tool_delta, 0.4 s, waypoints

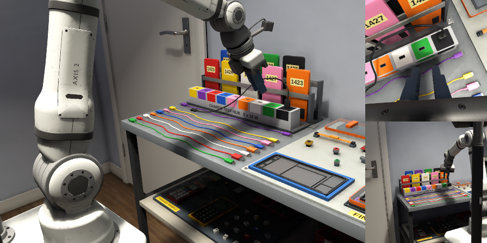R 195 245 928, 40 88 24, 36 9 -93, 19. Base. Camera 1152, -2 34 94, 100 7 0

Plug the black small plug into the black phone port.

R444416494487484549500
